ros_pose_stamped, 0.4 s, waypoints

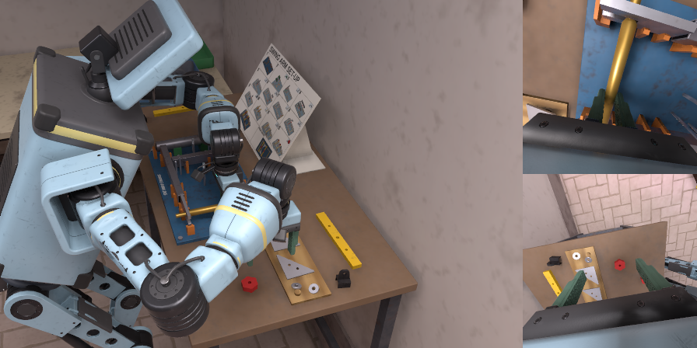R 403 -385 183, 0 0 -100, -100 -5 0, 89. L 394 -45 56, -1 0 -100, -1 100 0, 18. Base. Camera 96 -1186 1036, 27 76 -60, 95 -32 2
right_pose: {position: {x: 0.4033, y: -0.3854, z: 0.1830}, orientation: {x: -0.725, y: 0.689, z: 0.002, w: 0.000}}
right_gripper: {position: 0.0890}
left_pose: {position: {x: 0.3945, y: -0.0453, z: 0.0558}, orientation: {x: 0.006, y: -1.000, z: -0.002, w: 0.004}}
left_gripper: {position: 0.0180}
base: {forward: 0.0000, left: 0.0000, turn_left: 0.000}

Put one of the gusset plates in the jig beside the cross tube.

right_pose: {position: {x: 0.4408, y: -0.3571, z: 0.1498}, orientation: {x: -0.725, y: 0.689, z: 0.002, w: 0.000}}
left_pose: {position: {x: 0.3942, y: -0.0445, z: 0.0716}, orientation: {x: 0.006, y: -1.000, z: -0.001, w: 0.005}}
left_gripper: {position: 0.0280}
